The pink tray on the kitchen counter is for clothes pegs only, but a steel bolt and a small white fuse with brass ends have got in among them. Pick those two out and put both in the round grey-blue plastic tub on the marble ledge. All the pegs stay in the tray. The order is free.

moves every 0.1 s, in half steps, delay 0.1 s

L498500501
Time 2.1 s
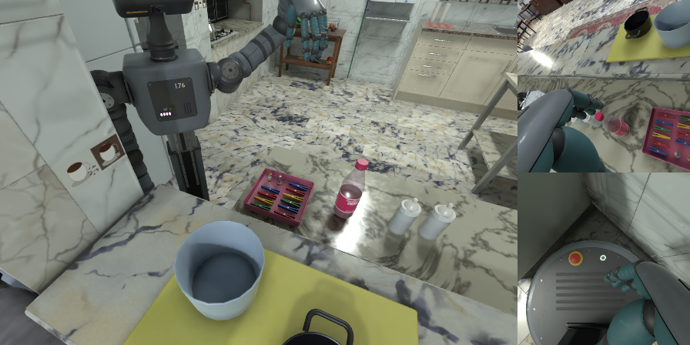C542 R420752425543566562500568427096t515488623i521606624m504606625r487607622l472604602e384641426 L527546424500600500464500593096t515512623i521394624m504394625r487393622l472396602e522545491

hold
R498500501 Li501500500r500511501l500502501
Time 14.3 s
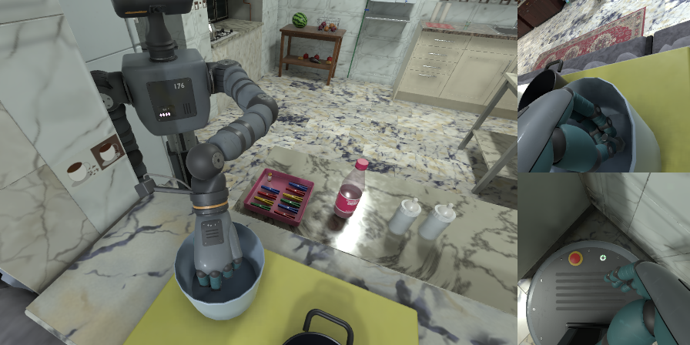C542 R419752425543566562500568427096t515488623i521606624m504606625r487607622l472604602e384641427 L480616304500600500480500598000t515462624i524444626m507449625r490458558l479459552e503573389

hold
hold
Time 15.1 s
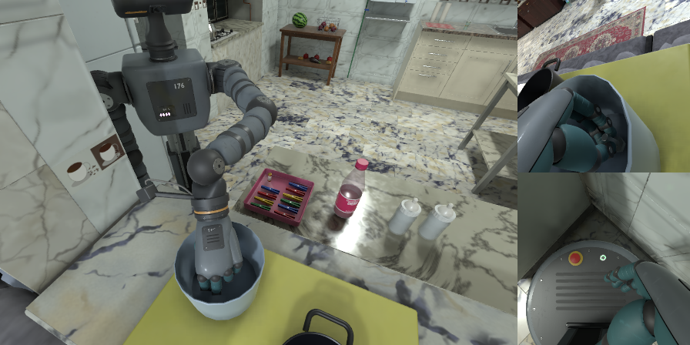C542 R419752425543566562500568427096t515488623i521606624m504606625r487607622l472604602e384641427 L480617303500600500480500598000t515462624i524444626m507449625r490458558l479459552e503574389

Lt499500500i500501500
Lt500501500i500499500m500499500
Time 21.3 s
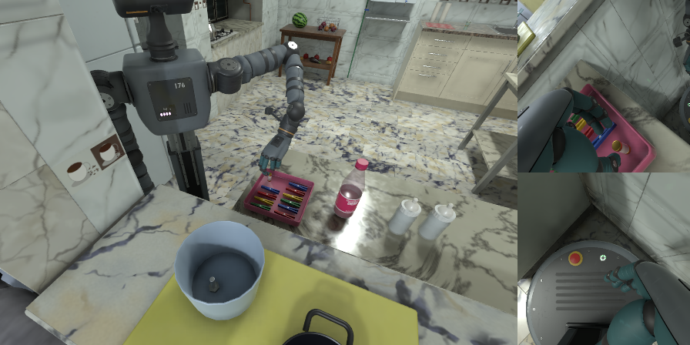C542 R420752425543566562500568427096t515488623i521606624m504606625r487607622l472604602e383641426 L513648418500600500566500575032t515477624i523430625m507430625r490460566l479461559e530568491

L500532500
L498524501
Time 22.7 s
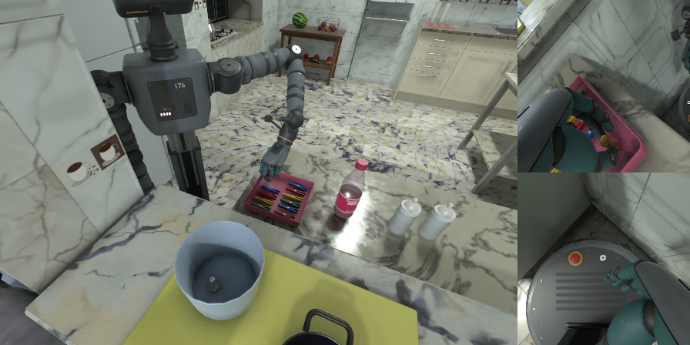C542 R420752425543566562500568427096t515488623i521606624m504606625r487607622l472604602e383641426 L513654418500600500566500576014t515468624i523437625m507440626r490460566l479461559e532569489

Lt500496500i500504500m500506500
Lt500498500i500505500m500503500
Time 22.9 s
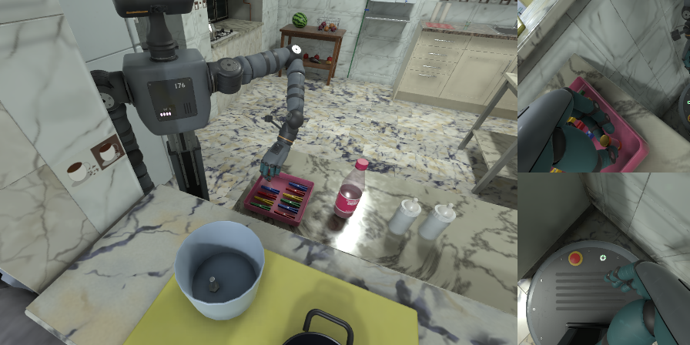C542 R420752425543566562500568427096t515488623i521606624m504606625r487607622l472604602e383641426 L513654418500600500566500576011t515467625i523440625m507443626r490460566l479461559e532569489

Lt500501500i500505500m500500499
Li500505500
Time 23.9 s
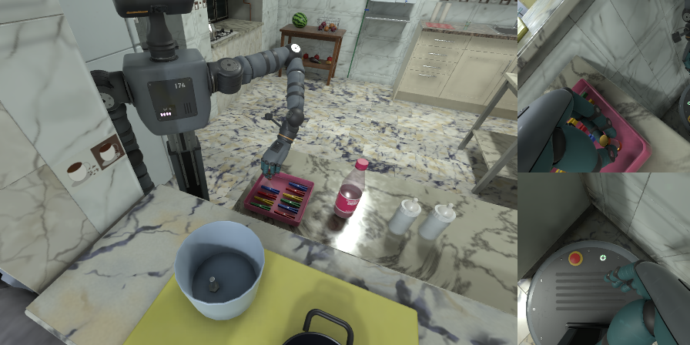C542 R420752425543566562500568427096t515488623i521606624m504606625r487607622l472604602e383641426 L513649418500600500566500576007t515466624i524445626m506443625r491460563l479461557e530568491

L492422480500494500500r500500497
L489416463500488500500r499499498l500499498
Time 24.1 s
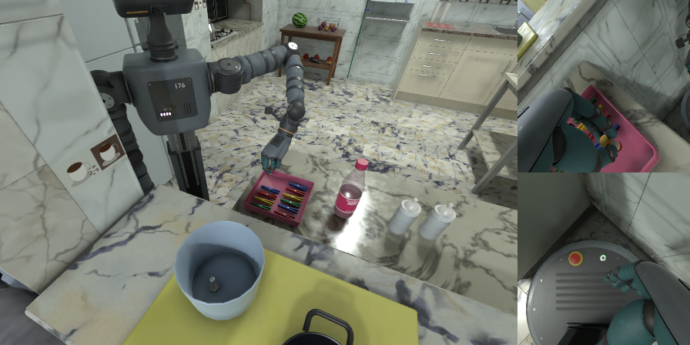C542 R420752425543566562500568427096t515488623i521606624m504606625r487607622l472604602e383641427 L512640416500600500564500577006t515466625i524446626m506444626r491460561l479460555e528568493

L484416446500484500500t501493498m500504498
L483418431498480501500t500492498r500499498l500499498
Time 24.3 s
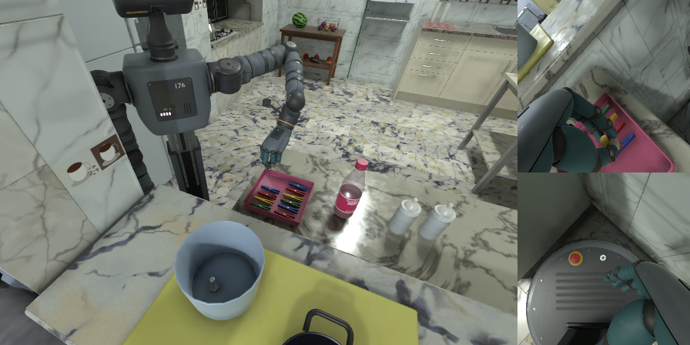C542 R420752426543566562500568427096t515488623i521606624m504606625r487607622l472604602e383641427 L511631410500600500559500580006t515466625i524446626m506444626r490459560l479459554e530568491

L480422426498478501500t500493498r500499498
L480426424498476501500
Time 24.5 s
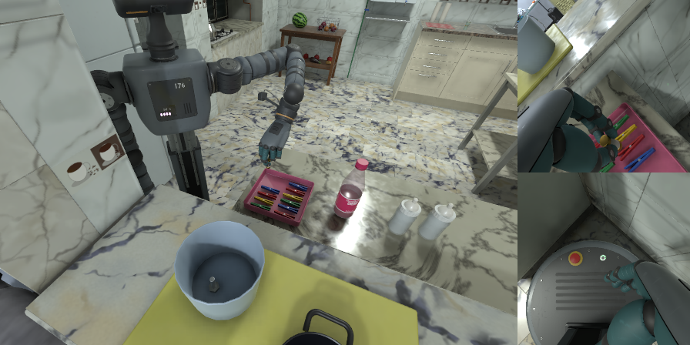C542 R420752425543566562500568427096t515488623i521606624m504606625r487607622l472604602e383641427 L509622402500600499553501585006t515466625i524446626m506444625r490459559l478459553e534570486

L478426425498476501500
L478426425500476500500
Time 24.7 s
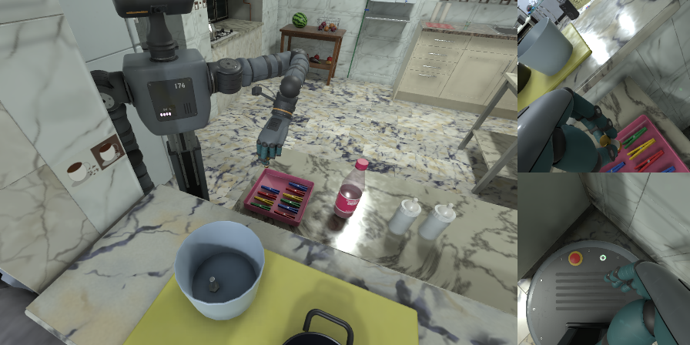C542 R420752425543566562500568427096t515488623i521606624m504606625r487607622l472604602e383641427 L507614394500600498545501589006t515466625i524446626m506444625r490458558l478459553e538572477

L480426424500478500500
L478430420498478501500
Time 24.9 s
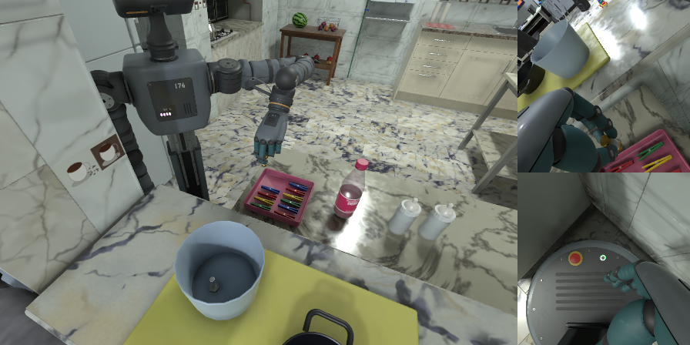C542 R420752425543566562500568427096t515488623i521606624m504606625r487607622l472604602e383641427 L505606385501600499537501593006t515466625i524446626m506444625r490458558l478459553e542574465

L477434418497476499500e512494383
L476440415497476499500e502482383
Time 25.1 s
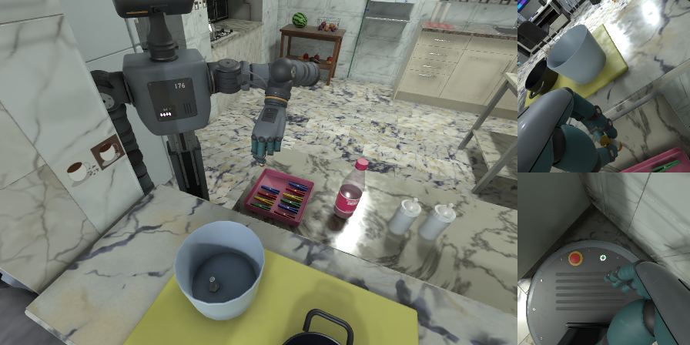C542 R420752425543566562500568427096t515488623i521606624m504606625r487607622l472604602e383641427 L503599376501600498529501596006t515466625i524446626m506444625r490458558l478459553e543574452

L474448411497476499500
L473458407498476501500
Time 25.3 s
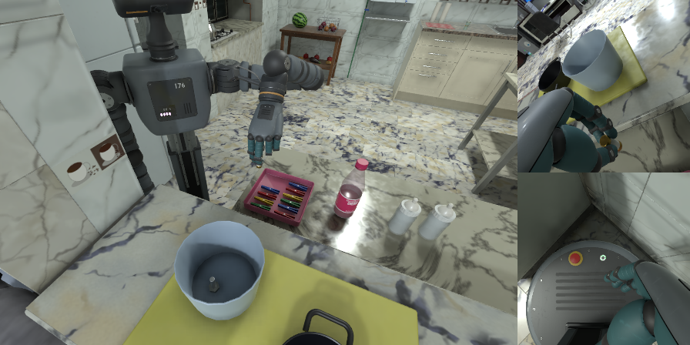C542 R420752425543566562500568427096t515488623i521606624m504606625r487607622l472604602e384641426 L500593366501600498520502598006t515466625i524446626m506444625r490458558l478459553e542571439

L471464404498478501500t501492498i498504498
L472474401497478499500m500505498r500499499l500500499
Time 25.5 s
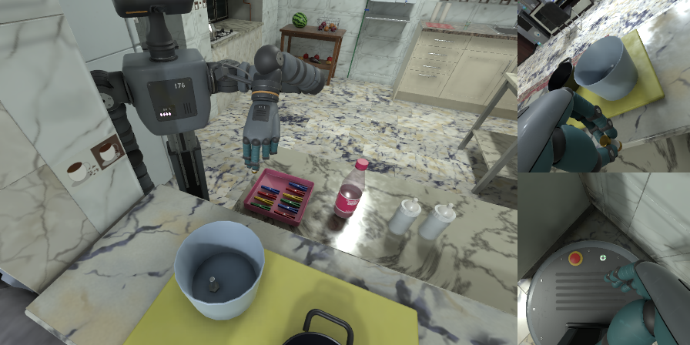C542 R420752425543566562500568427096t515488623i521606624m504606625r487607622l472604602e384641426 L497589355501600498511502599006t515466625i524446626m506444625r490458558l478459553e539569427

L472480399497478499500t501491498i498505498
L472488399497478499500t501491497r500499498
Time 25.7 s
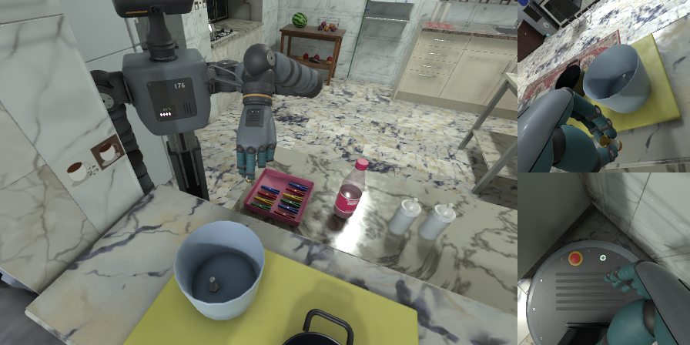C542 R420752425543566562500568427096t515488623i521606624m504606625r487607622l472604602e384641426 L494586344501600497503503600006t515466625i523446625m506444625r490458558l478459552e533567417

L473496398497480499500l500499499
L475500407497482499500
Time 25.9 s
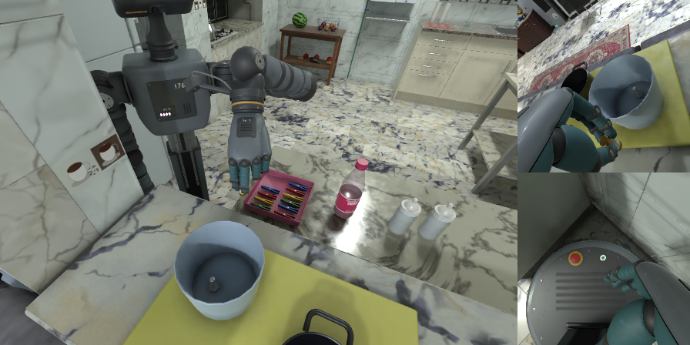C542 R420752425543566562500568427096t515488623i521606624m504606625r487607622l472604602e384641426 L491586332502600497495503600005t515466624i523446625m506444625r490457557l478459552e526565408

L478502416497484499500e440482443
L481502428497486499500
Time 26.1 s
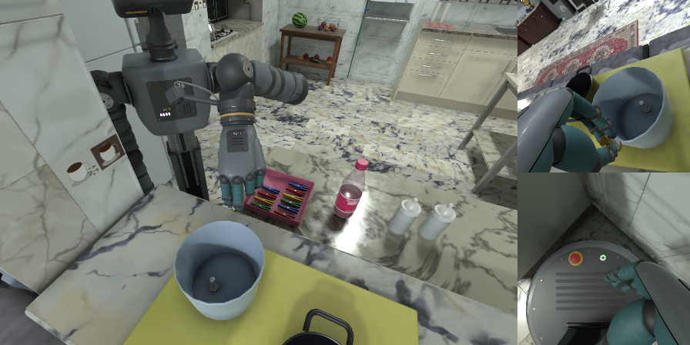C542 R420752425543566562500568427096t515488623i521606624m504606625r487607622l472604602e384641427 L489586323502600498488503599006t515466624i523446625m506444625r490457556l478458551e519563401

L485500441497488499500
L488502455497490499500
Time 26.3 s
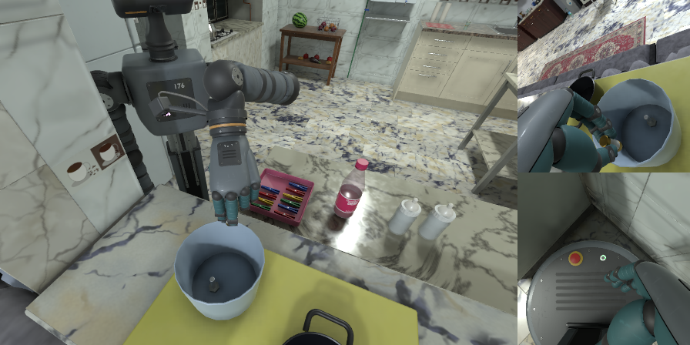C542 R419752425543566562500568427096t515488623i521606624m504606625r487607622l472604602e383641427 L487586316503600497483503599006t515466624i523446625m506444625r490457556l478458551e513561397

L493502466497494499500
L498500484t501493498i499504498
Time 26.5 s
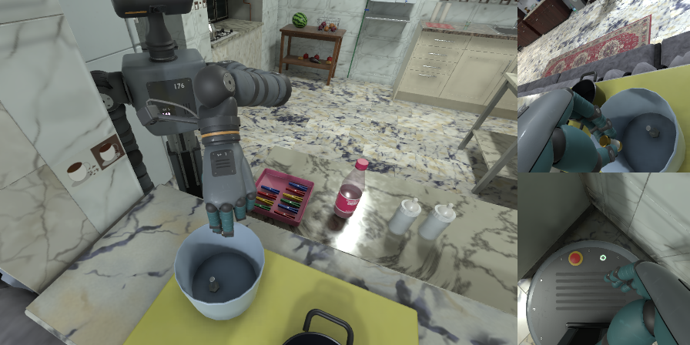C542 R419752425543566562500568427096t515488623i521606624m504606625r487607622l472604602e383641427 L486586312503600497481504598006t515466624i523446625m506444625r490457556l478458551e509561394

L499498498498498501500t501494499i500503499m500504498r500500501l501501501
hold
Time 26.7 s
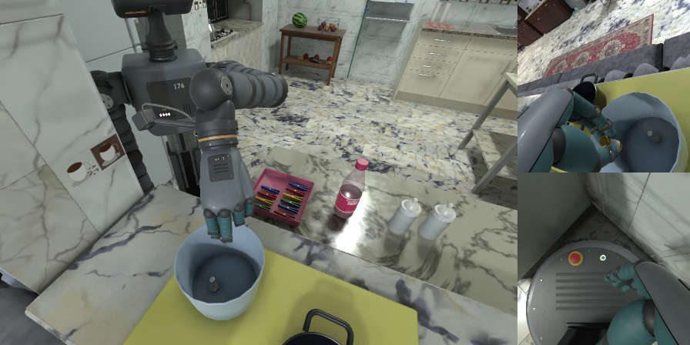C542 R419752425543566562500568427096t515488623i521606624m504606625r487607622l472604602e383641427 L486586311503600497480504598006t515466624i523446625m507444625r490457556l478458551e509561394

hold
Lt500493498i499503499r500501501
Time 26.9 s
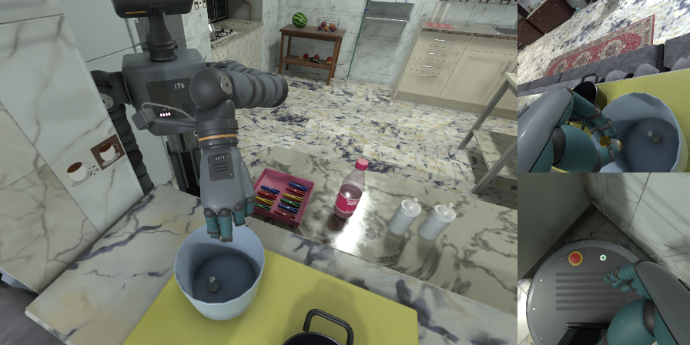C542 R419752425543566562500568427096t515488623i521606624m504606625r487607622l472604602e383641427 L486586311503600496480504598006t516466625i524446625m507444625r490457557l479459552e509561394

hold
hold
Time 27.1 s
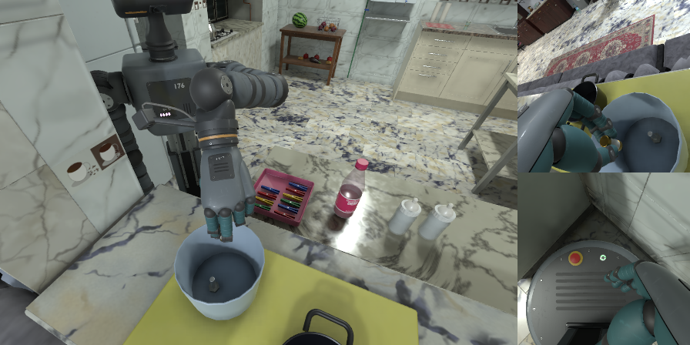C542 R419752425543566562500568427096t515488623i521606624m504606625r487607622l472604602e383641427 L486586311503600496480504598006t516466625i524446625m507444625r490458558l479459552e509561394

L500500504
hold
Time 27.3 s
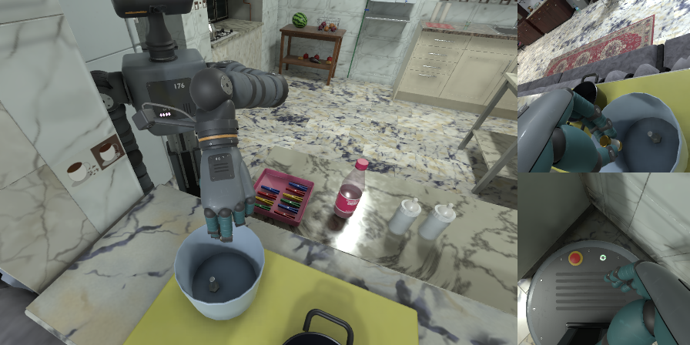C542 R419752425543566562500568427096t515488623i521606624m504606625r487607622l472604602e383641427 L486586311503600496480504598006t516466625i524446625m507444625r490458558l479459552e509561394

hold
hold
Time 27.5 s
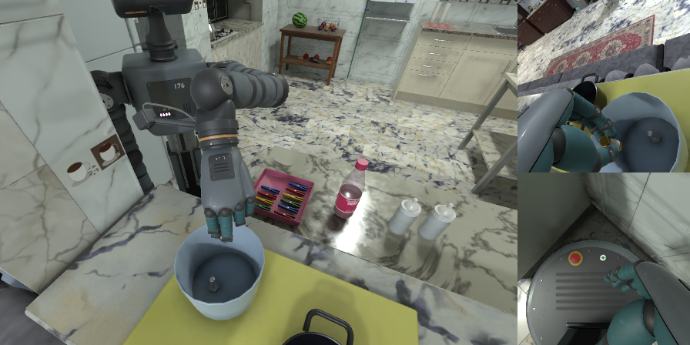C542 R419752425543566562500568427096t515488623i521606624m504606625r487607622l472604602e383641427 L486586311503600496480504598006t516466625i524446625m507444625r490458558l479459552e509561394

L500518500
L500540496
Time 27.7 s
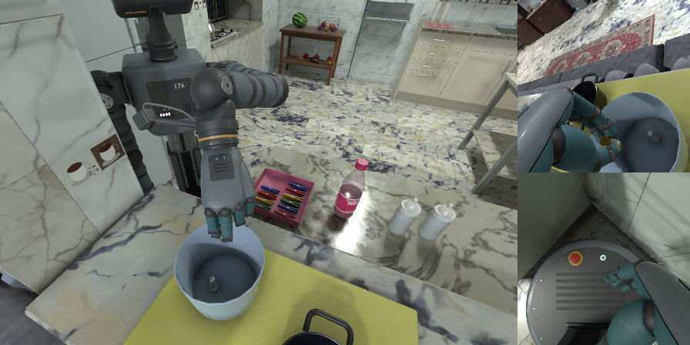C542 R419752425543566562500568427096t515488623i521606624m504606625r487607622l472604602e383641427 L486588311503600496480504598006t516466625i524446625m507444625r490458558l479459552e509562394

L501556491
L502564488
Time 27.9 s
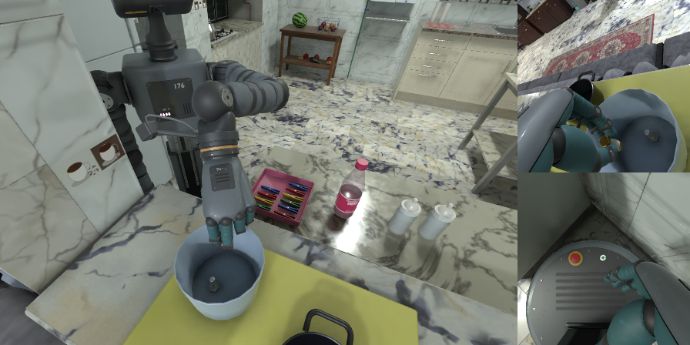C542 R419752425543566562500568427096t515488623i521606624m504606625r487607622l472604602e383641427 L486594310503600496480504598006t516466625i524446625m507444625r490458558l479459552e510565393

L502568488
L501566491
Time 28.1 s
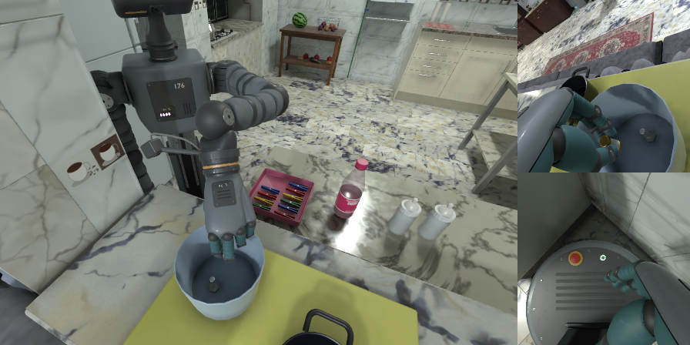C542 R419752425543566562500568427096t515488623i521606624m504606625r487607622l472604602e383641427 L486602308503600497480504598006t516466625i524446625m507444625r490458558l479459552e510569393

L501560491
L500552494
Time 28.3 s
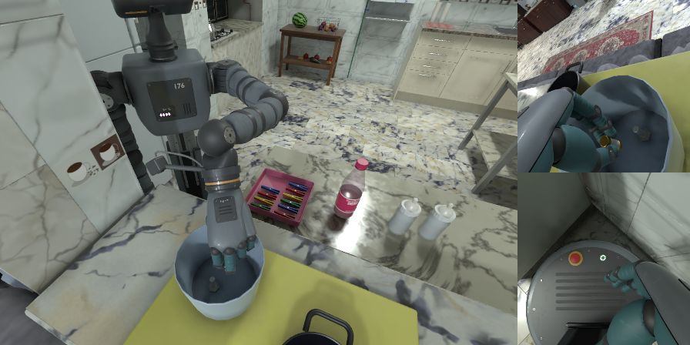C542 R419752425543566562500568427096t515488623i521606624m504606625r487607622l472604602e383641427 L486608307503600497480504598006t516466625i524446625m507444625r490458558l479459552e509573393

L500544494e497516497
L500534496
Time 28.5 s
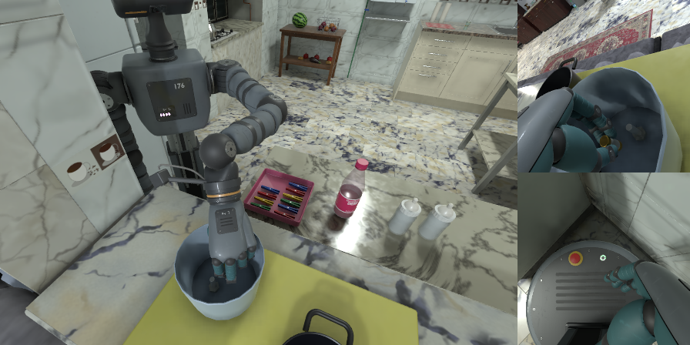C542 R419752425543566562500568427096t515488623i521606624m504606625r487607622l472604602e383641427 L486614306503600497480504598006t516466625i524446625m507444625r490458558l479459552e509575392

L501524497
L499520498
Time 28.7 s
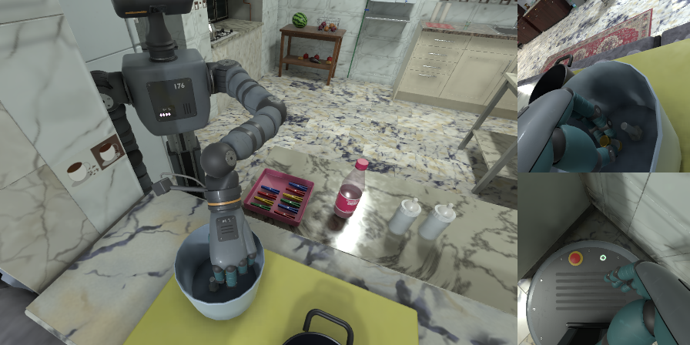C542 R419752425543566562500568427096t515488623i521606624m504606625r487607622l472604602e383641427 L487617305503600497480504598006t516466625i524446625m507444625r490458558l479459552e509576392

hold
hold
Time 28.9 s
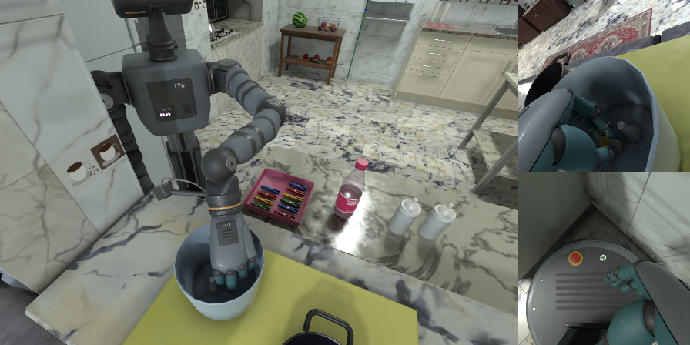C542 R419752425543566562500568427096t515488623i521606624m504606625r487607622l472604602e383641427 L486618305503600496480504598006t516466625i524446625m507444625r490458558l479459552e509577392

hold
Lt500495499i499502499m499503499l500500501
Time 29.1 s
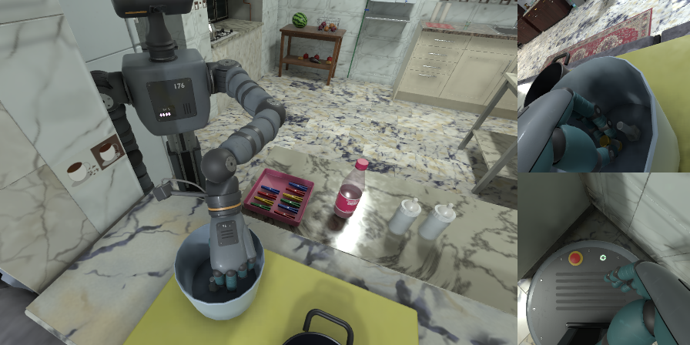C542 R419752425543566562500568427096t515488623i521606624m504606625r487607622l472604602e383641427 L486618305503600496480504598006t516466625i524446625m507444625r490458558l479459552e509577392

Lt500498500i500501500m500501500l500500501
Lt500501500i500499500m500499500l500500499
